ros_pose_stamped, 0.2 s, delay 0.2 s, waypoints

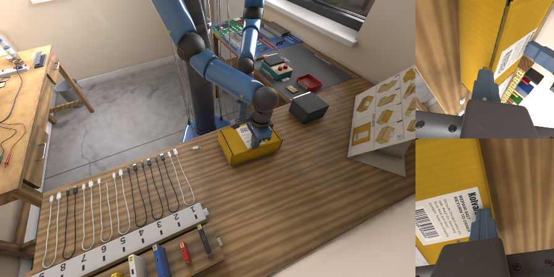R 550 -17 87, 0 0 -100, 99 -10 0, 0. L 400 8 85, 68 -40 -61, 64 -7 76, 0. Base. Camera 898 -320 688, -59 19 -78, 38 92 -6
right_pose: {position: {x: 0.5496, y: -0.0169, z: 0.0867}, orientation: {x: -0.743, y: -0.669, z: 0.001, w: 0.001}}
right_gripper: {position: 0.0000}
left_pose: {position: {x: 0.3999, y: 0.0081, z: 0.0850}, orientation: {x: 0.713, y: 0.545, z: 0.166, w: 0.408}}
left_gripper: {position: 0.0000}
base: {forward: 0.0000, left: 0.0000, turn_left: 0.000}

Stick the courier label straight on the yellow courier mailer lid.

right_pose: {position: {x: 0.5503, y: -0.0173, z: 0.0851}, orientation: {x: -0.743, y: -0.669, z: 0.001, w: 0.000}}
left_pose: {position: {x: 0.4120, y: -0.0089, z: 0.0397}, orientation: {x: 0.705, y: 0.560, z: 0.191, w: 0.391}}
left_gripper: {position: 0.0004}
base: {forward: -0.0003, left: 0.0000, turn_left: 0.000}
